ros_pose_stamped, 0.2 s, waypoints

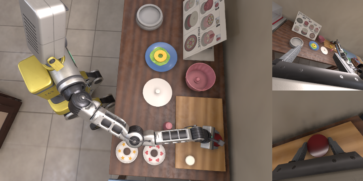R 561 -702 48, 54 -46 -71, -65 -76 0, 69. L 306 292 435, 61 -70 -37, -60 -71 36, 110. Base. Camera 197 -490 1109, 12 22 -97, 87 -49 -1
right_pose: {position: {x: 0.5606, y: -0.7022, z: 0.0482}, orientation: {x: 0.867, y: -0.319, z: 0.359, w: 0.131}}
right_gripper: {position: 0.0686}
left_pose: {position: {x: 0.3064, y: 0.2923, z: 0.4348}, orientation: {x: 0.806, y: -0.190, z: 0.453, w: 0.329}}
left_gripper: {position: 0.1100}
base: {forward: 0.0000, left: 0.0000, turn_left: 0.000}

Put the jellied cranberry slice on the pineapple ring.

right_pose: {position: {x: 0.5607, y: -0.6916, z: 0.0643}, orientation: {x: 0.867, y: -0.319, z: 0.360, w: 0.131}}
right_gripper: {position: 0.0679}
left_pose: {position: {x: 0.3063, y: 0.2923, z: 0.4349}, orientation: {x: 0.806, y: -0.190, z: 0.453, w: 0.329}}
base: {forward: 0.0000, left: 0.0001, turn_left: 0.000}
